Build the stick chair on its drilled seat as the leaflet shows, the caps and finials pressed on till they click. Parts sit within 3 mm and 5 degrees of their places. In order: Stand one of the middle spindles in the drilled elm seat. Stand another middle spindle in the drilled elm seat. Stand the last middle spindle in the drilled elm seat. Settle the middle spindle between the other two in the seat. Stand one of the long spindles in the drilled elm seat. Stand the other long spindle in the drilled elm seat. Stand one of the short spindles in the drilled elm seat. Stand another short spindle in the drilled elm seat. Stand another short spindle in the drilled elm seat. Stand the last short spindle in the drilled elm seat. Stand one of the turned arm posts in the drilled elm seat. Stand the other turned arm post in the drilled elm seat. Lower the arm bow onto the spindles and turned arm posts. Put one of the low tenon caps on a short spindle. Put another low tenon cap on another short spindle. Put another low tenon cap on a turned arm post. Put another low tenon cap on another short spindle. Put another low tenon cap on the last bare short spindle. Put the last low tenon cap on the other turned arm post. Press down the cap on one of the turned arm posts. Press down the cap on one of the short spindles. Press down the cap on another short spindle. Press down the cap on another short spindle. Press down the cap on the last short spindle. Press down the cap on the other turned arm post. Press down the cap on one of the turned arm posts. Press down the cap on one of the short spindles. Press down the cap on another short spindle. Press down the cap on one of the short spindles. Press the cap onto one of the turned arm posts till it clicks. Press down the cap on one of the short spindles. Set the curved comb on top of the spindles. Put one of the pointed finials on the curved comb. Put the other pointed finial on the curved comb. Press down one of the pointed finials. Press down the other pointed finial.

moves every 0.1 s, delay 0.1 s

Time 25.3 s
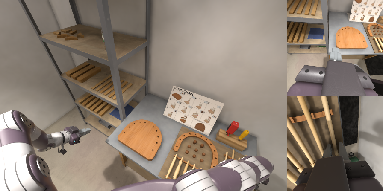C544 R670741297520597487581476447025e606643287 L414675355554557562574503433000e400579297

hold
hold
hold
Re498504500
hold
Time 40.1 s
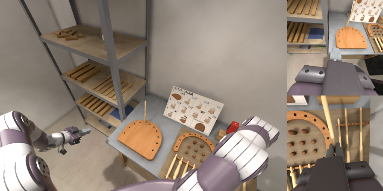C544 R626714328531592522587482454010e593596302 L414676355554557562574503433000e401579297

R459477529511492493500e468486510
R458479528511491493500e472488512 Le500500499
R458480528512491494500
R457481529513490495500
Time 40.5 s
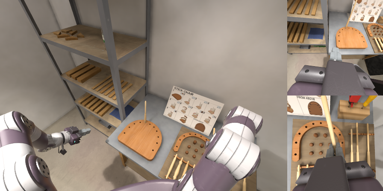C544 R609704341538583540590477462010e580588308 L414676354554557562574503433000e401579297

R457481530514489495500
R456482530514489496500
R455484530514489497500
R455485530515489498500
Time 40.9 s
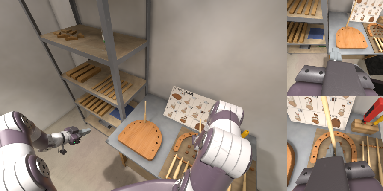C544 R590696354536571561593477472010e568587313 L414676354554557562574503433000e401579296

R454485530515488499500
R453486530515488499500
R453487529515489500500
R453489529515489502500
